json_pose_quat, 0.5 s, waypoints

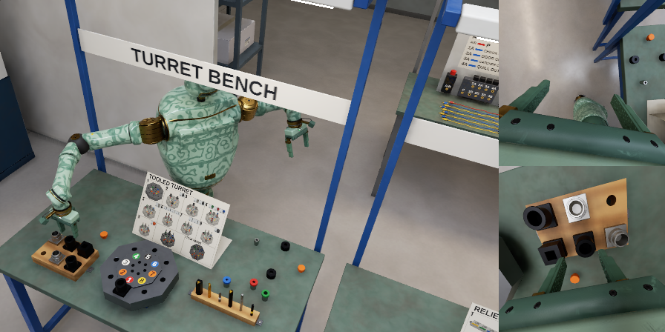R 198 -676 136, 0 -1 -100, -81 -59 0, 58. L 338 367 330, 31 11 -94, 30 -95 -1, 110. Base. Camera 1574 -718 1511, -65 43 -63, 50 86 7
{"right": {"position": [0.198, -0.676, 0.136], "rotation": [0.004, 0.891, -0.453, 0.003], "gripper": 0.058}, "left": {"position": [0.338, 0.367, 0.330], "rotation": [0.030, -0.975, -0.148, -0.163], "gripper": 0.110}, "base": [0.000, 0.000, 0.000]}

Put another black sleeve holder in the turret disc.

{"right": {"position": [0.193, -0.681, 0.084], "rotation": [0.005, 0.889, -0.457, -0.003]}, "left": {"position": [0.338, 0.368, 0.330]}}
